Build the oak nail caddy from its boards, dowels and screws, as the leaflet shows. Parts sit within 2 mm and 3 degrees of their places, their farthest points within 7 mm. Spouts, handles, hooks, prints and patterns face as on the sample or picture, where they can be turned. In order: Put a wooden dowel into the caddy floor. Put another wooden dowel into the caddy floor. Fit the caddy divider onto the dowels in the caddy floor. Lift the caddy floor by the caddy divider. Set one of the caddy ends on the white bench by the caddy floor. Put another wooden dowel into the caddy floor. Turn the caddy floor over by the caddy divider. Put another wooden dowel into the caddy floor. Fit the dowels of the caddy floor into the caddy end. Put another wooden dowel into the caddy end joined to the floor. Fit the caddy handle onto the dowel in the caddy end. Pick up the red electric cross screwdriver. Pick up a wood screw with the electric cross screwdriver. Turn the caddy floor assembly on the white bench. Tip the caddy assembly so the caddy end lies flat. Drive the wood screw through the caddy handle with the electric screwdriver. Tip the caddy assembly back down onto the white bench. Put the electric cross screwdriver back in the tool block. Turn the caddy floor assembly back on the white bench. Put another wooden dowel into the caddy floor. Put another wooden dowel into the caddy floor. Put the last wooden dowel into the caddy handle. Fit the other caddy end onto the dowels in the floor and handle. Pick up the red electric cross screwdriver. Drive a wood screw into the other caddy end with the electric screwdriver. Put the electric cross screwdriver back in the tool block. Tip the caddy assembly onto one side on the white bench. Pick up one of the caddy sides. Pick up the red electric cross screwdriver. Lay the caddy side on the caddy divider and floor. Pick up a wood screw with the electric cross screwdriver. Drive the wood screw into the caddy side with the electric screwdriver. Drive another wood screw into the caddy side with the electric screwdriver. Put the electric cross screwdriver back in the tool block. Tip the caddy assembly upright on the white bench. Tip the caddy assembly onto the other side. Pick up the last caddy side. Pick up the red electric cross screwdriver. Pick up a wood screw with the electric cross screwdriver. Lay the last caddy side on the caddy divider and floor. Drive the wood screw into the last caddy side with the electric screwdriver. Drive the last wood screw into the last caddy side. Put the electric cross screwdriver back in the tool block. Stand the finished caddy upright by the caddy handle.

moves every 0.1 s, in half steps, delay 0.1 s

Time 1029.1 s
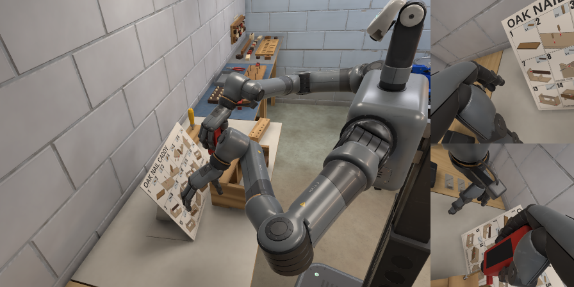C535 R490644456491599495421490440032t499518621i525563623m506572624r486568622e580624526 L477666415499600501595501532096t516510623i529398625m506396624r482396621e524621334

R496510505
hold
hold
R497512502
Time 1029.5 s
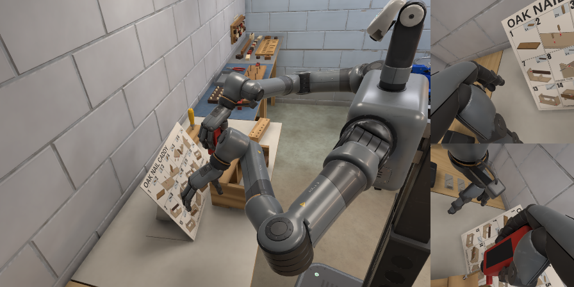C535 R489644456491599494421490440032t499518621i525563623m506572624r486568622e580624526 L477666415499600501595501532096t516510623i529398625m506396624r482396621e524621334

hold
R496512505t520553478
hold
hold
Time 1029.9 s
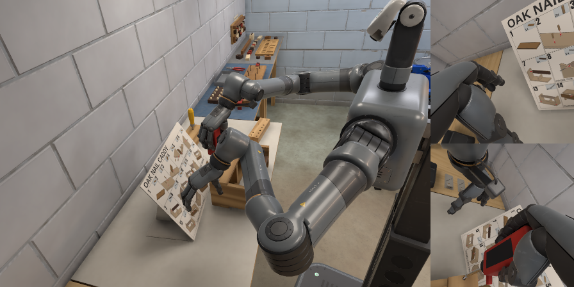C535 R489644456491599494421490440032t500518621i525563623m506572624r486568622e580624526 L477666415499600501595501532096t516510623i529398625m506396624r482396621e524621334

hold
hold
hold
hold
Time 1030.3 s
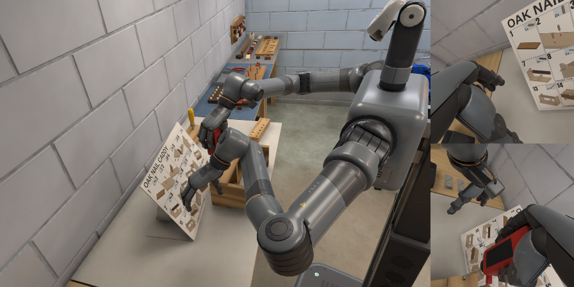C535 R489644456491599494421489440032t500518621i525563623m506572624r486568622e580624526 L477666415499600501595501532096t516510623i529398625m506396624r482396621e524621334

hold
hold
hold
hold
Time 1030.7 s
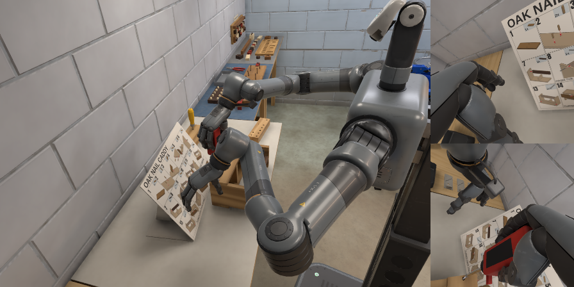C535 R489644456491599494421489440032t500518621i525563623m506572624r486568622e580625526 L477666415499600501595501532096t516510623i529398625m506396624r482396621e524621334

hold
hold
hold
hold
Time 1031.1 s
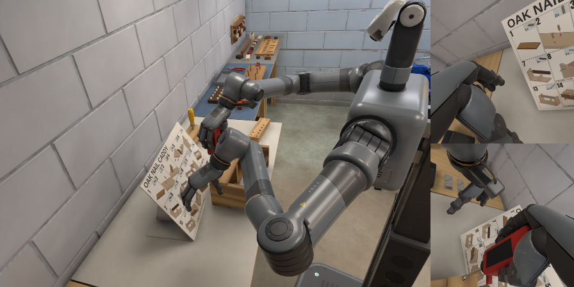C535 R489644456491599494421489440032t500518621i525563623m506572624r486568622e580625526 L477666415499600501595501532096t516510623i529398625m506396624r482396621e524621334

hold
hold
hold
hold
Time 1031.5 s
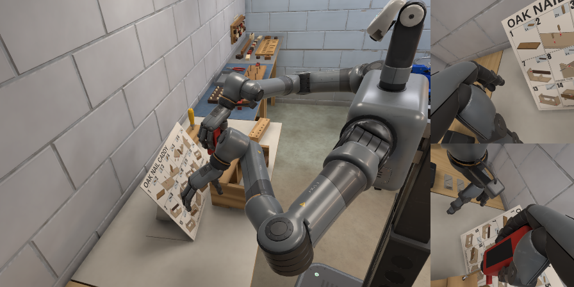C535 R489644456491599494421489440032t500518621i525563623m506572624r486568622e580625526 L477666415499600501595501532096t516510623i529398625m506396624r482396621e524621334

hold
hold
hold
hold
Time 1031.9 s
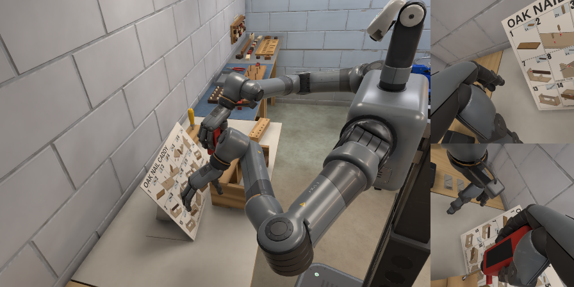C535 R489644456491599494421489440032t500518621i525563623m506572624r486568622e581625526 L477666415499600501595501532096t516510623i529398625m506396624r482396621e524621334

hold
hold
hold
hold
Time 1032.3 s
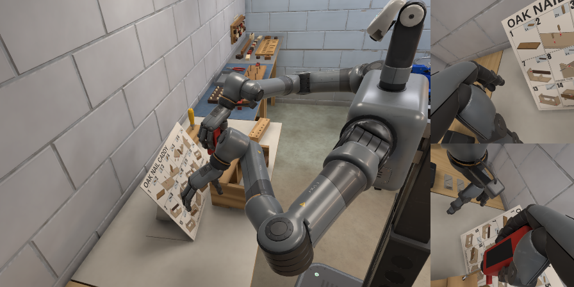C535 R489644456491599494421489440032t500518621i525563623m506572624r486568622e581625526 L477666415499600501595501532096t516510623i529398625m506396624r482396621e524621334

hold
hold
hold
hold
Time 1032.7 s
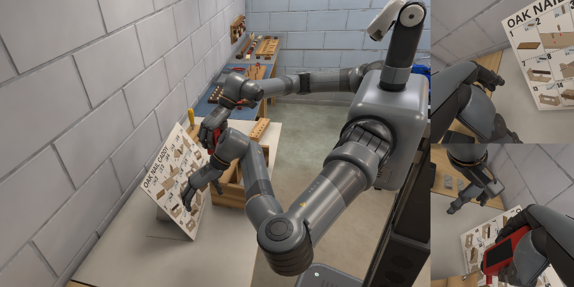C535 R489644456491599494421489440032t500518621i525563623m506572624r486568622e581625526 L477666415499600501595501532096t516510623i529398625m506396624r482396621e524621334

hold
hold
hold
hold
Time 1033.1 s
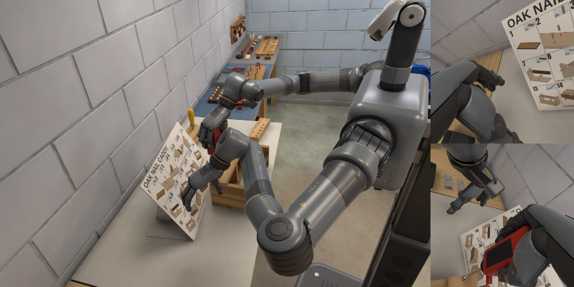C535 R489644456491599494421489440032t500518621i525563623m506572624r486568622e581625526 L477666415499600501595501532096t516510623i529398625m506396624r482396621e524621334

hold
hold
hold
hold
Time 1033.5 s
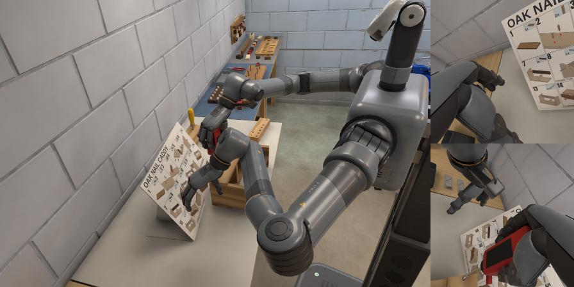C535 R489644456491599494421489440032t500518621i525563623m506572624r486568622e581625526 L477666415499600501595501532096t516510623i529398625m506396624r482396621e524621334

hold
hold
hold
hold
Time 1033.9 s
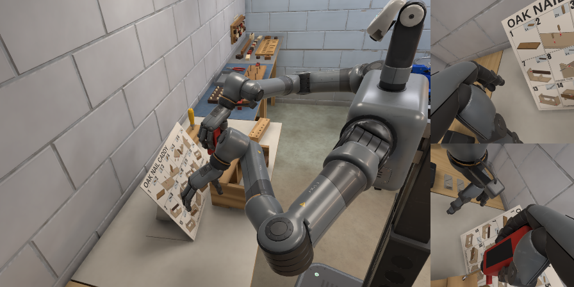C535 R489644456491599494421489440032t500518621i525563623m506572624r486568622e581625526 L477666415499600501595501532096t516510623i529398625m506396624r482396621e524621334

hold
hold
hold
hold
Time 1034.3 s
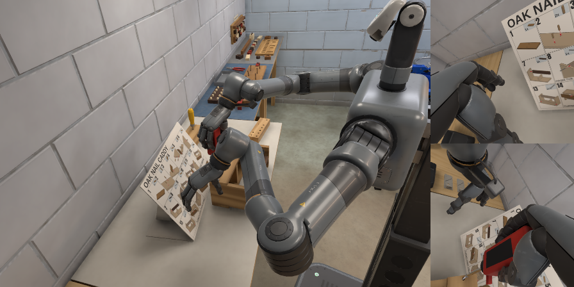C535 R489644456491599494421489440032t500518621i525563623m506572624r486568622e581625526 L477666415499600501595501532096t516510623i529398625m506396624r482396621e524621334

hold
hold
hold
hold
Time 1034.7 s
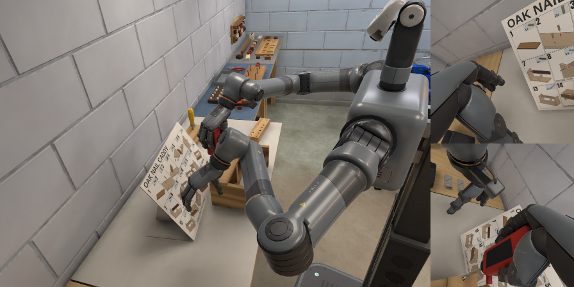C535 R489644456491599494421489440032t500518621i525563623m506572624r486568622e581625526 L477666415499600501595501532096t516510623i529398625m506396624r482396621e524621334

hold
hold
hold
hold
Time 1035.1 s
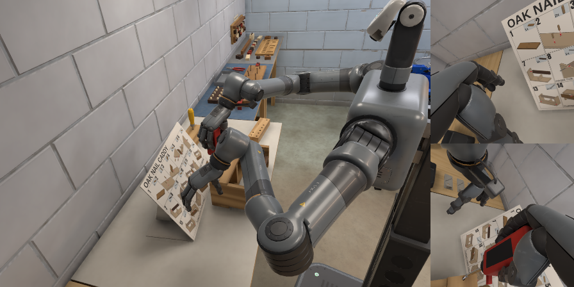C535 R489644456491599494421489440032t500518621i525563623m506572624r486568622e580625526 L477666415499600501595501532096t516510623i529398625m506396624r482396621e524621334

hold
R500510504
R500508504
R500506504
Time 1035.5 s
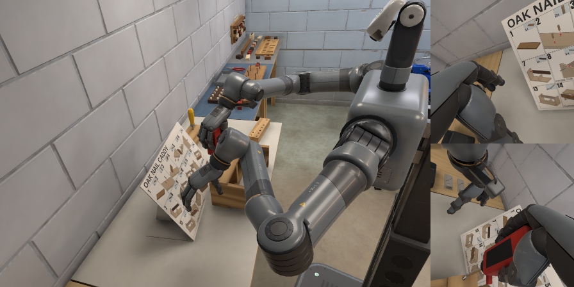C535 R489644456491599495421490440032t500518621i525563623m506572624r486568622e581624527 L477666415499600501595501532096t516510623i529398625m506396624r482396621e524621334

hold
R499504503
R500504504
hold
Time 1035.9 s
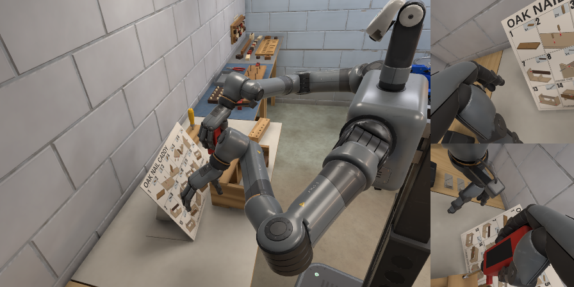C535 R489644457491599495421490440032t500518621i525563623m506572624r486568622e581624527 L477667415499600501595501532096t516510623i529398625m506396624r482396621e524621334

R500504504
hold
hold
hold
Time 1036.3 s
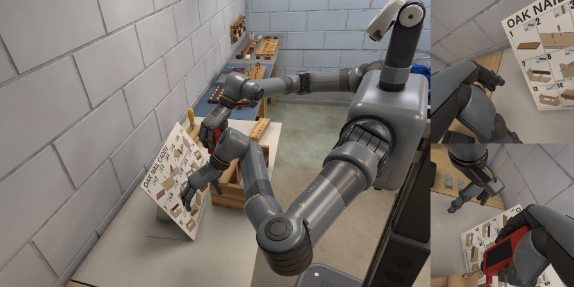C535 R489644457491599494421490440032t500518621i525563623m506572624r486568622e581625527 L477666415499600501595501532096t516510623i529398625m506396624r482396621e524621334

hold
hold
hold
hold
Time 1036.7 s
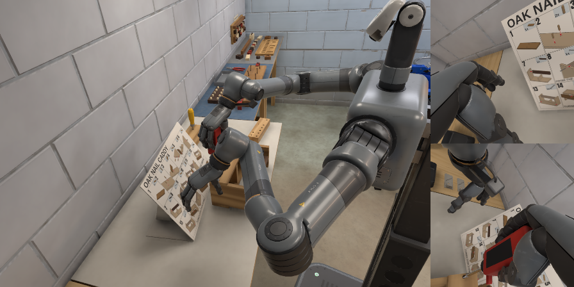C535 R489644457491599494421490440032t500518621i525563623m506572624r486568622e581625527 L477667415499600501595501532096t516510623i529398625m506396624r482396621e524621334

hold
hold
hold
hold
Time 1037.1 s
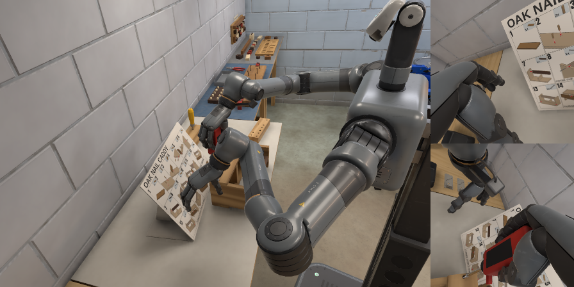C535 R489644457491599494421489440032t500518621i525563623m506572624r486568622e581625527 L477667415499600501595501532096t516510623i529398625m506396624r482396621e524621334

hold
hold
hold
hold
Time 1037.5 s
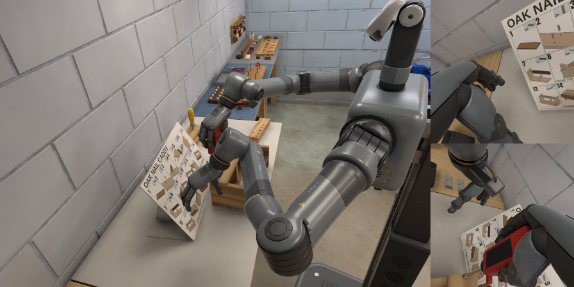C535 R489644457491599494421489440033t500518621i525563623m506572624r486568622e581625527 L477667415499600501595501532096t516510623i529398625m506396624r482396621e524621334

R499504503
hold
R499506503
R499508503
hold
R501510502
R499512503
R499512503
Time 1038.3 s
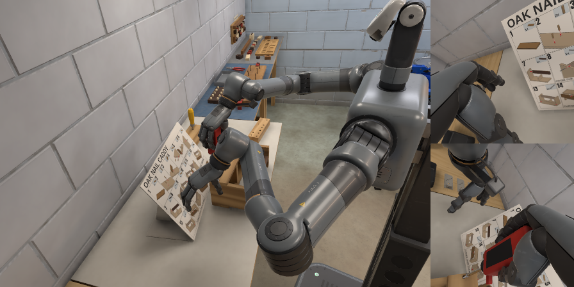C535 R489644457491599494421489440032t500518621i525563623m506572624r486568622e581625527 L477666415499600501595501532096t516510623i529398625m506396624r482396621e524621334

R499514503
hold
hold
hold
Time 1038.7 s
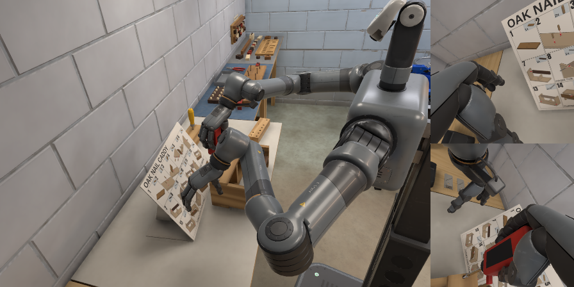C535 R490645457491599494421489440032t500518621i525563623m506572624r486568622e581625527 L477666415499600501595501532096t516510623i529398625m506396624r482396621e524621334

hold
hold
hold
hold
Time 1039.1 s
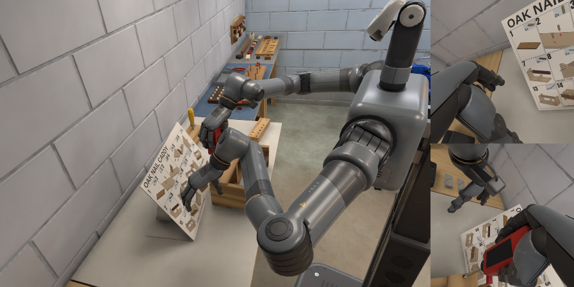C535 R490645457491599494421489440032t500518621i525563623m506572624r486568622e581625527 L477666415499600501595501532096t516510623i529398625m506396624r482396621e524621334

hold
hold
hold
hold
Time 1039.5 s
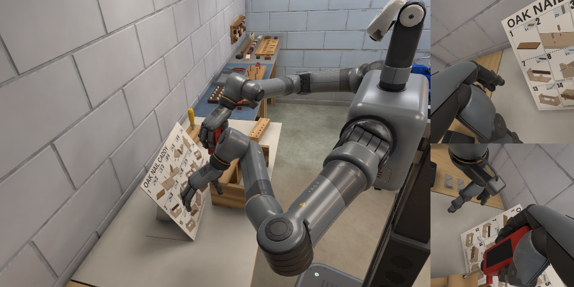C535 R489645457491599494421489440032t500518621i525563623m506572624r486568622e581625527 L477666415499600501595501532096t516510623i529398625m506396624r482396621e524621334

hold
hold
hold
hold
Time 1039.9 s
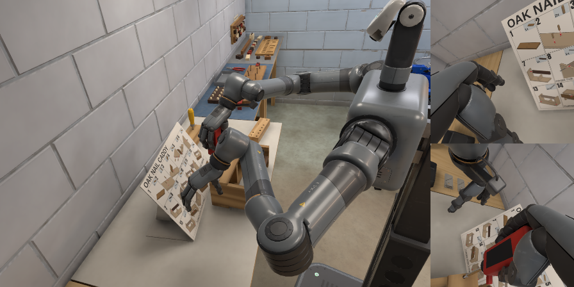C535 R489645457491599494421489440032t500518621i525563623m506572624r486568622e581625527 L477666415499600501595501532096t516510623i529398625m506396624r482396621e524621334

hold
hold
hold
hold
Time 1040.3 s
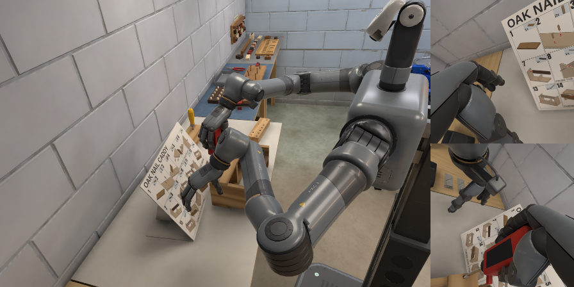C535 R489645457491599494421489440032t500518621i525563623m506572624r486568622e581625527 L477666415499600501595501532096t516510623i529398625m506396624r482396621e524621334

hold
hold
hold
hold
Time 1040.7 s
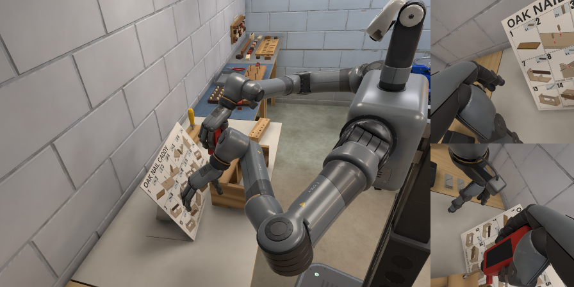C535 R489645457491599494421489440032t500518621i525563623m506572624r486568622e581625527 L477666415499600501595501532096t516510623i529398625m506396624r482396621e524621334

hold
hold
hold
R499510503502502499500
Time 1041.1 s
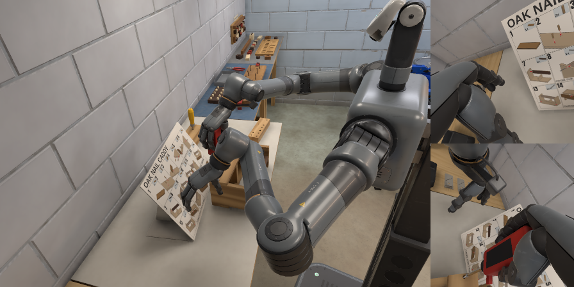C535 R489645457491599494421489440032t500518621i525563623m506572624r486568622e581625527 L477666415499600501595501532096t516510623i529398625m506396624r482396621e524621334

hold
hold
hold
hold
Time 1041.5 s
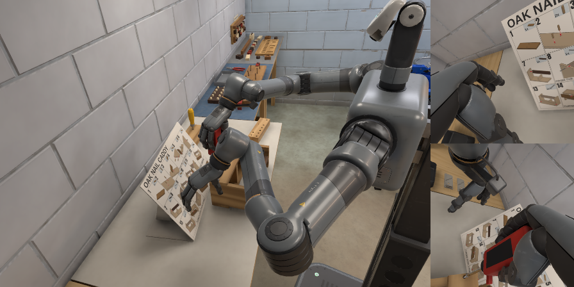C535 R490645457491599494421489440032t500518621i525563623m506572624r486568622e581625527 L477666415499600501595501532096t516510623i529398625m506396624r482396621e524621334

hold
Ri498477490
hold
hold
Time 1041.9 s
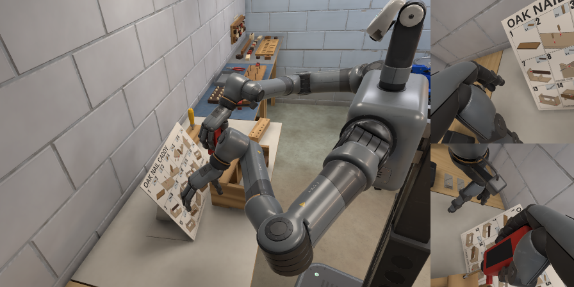C535 R490645457491599494421489440032t500518621i525563623m506572624r486568622e581625527 L477666415499600501595501532096t516510623i529398625m506396624r482396621e524621334

hold
hold
hold
hold
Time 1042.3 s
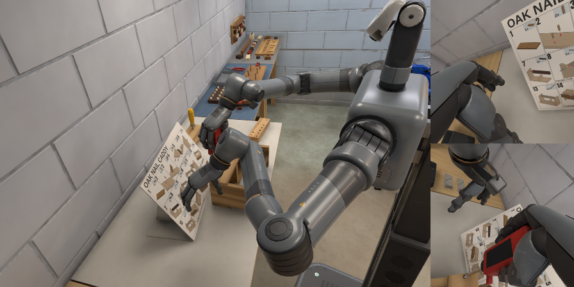C535 R490645457491599494421489440032t500518621i525563623m506572624r486568622e581625527 L477666415499600501595501532096t516510623i529398625m506396624r482396621e524621334

hold
hold
hold
hold
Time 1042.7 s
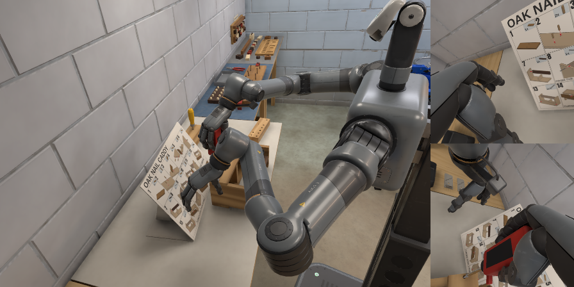C535 R490645457491599494421489440032t500518621i525563623m506572624r486568622e581625527 L477666415499600501595501532096t516510623i529398625m506396624r482396621e524621334

hold
hold
hold
hold
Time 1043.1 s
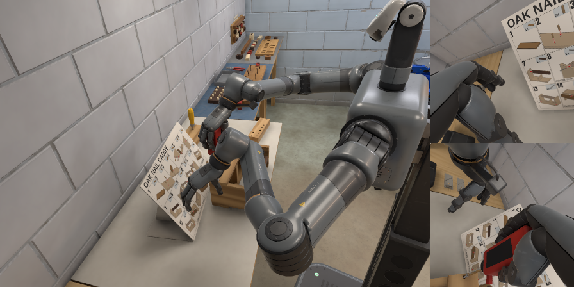C535 R490645457491599494421489440032t500518621i525563623m506572624r486568622e581625527 L477666415499600501595501532096t516510623i529398625m506396624r482396621e524621334

hold
hold
hold
hold
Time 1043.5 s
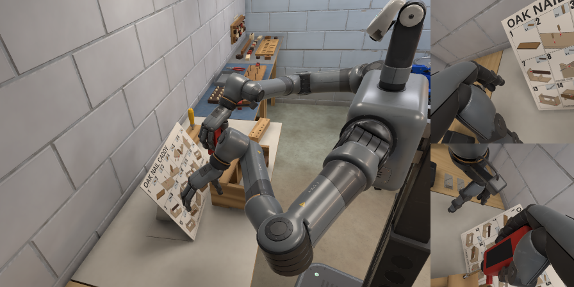C535 R490645457491599494421489440032t500518621i525563623m506572624r486568622e581625527 L477666415499600501595501532096t516510623i529398625m506396624r482396621e524621334

hold
hold
hold
hold
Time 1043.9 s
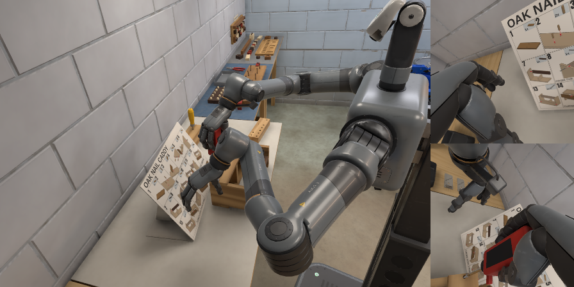C535 R490645457491599494421489440032t500518621i525563623m506572624r486568622e581625527 L477666415499600501595501532096t516510623i529398625m506396624r482396621e524621334

hold
hold
hold
hold
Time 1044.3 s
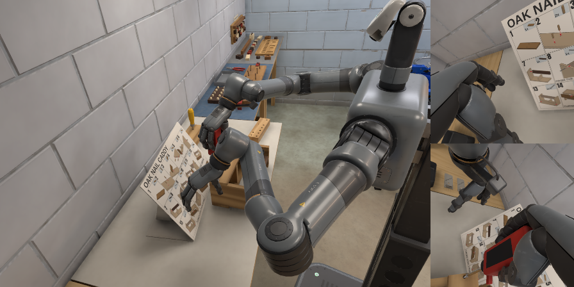C535 R490645457491599494421489440032t500518621i525563623m506572624r486568622e581625527 L477666415499600501595501532096t516510623i529398625m506396624r482396621e524621334

hold
hold
hold
hold
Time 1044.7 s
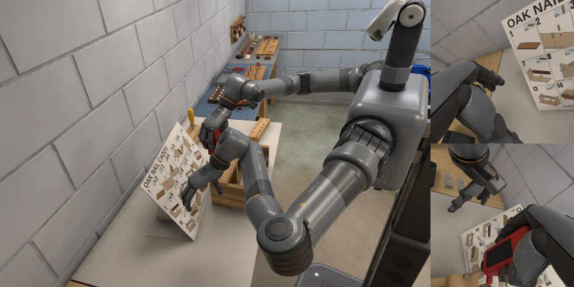C535 R490645457491599494421489440032t500518621i525563623m506572624r486568622e581625527 L477666415499600501595501532096t516510623i529398625m506396624r482396621e524621334

hold
hold
R500510500
R500512500
